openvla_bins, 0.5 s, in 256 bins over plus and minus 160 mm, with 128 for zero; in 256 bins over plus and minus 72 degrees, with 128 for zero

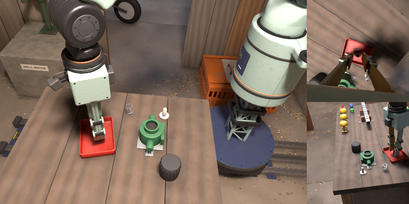R -164 74 699, -5 69 73, -35 -69 63, 36. Camera 620, 5 -69 -73

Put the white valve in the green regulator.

171 83 108 128 128 128 53
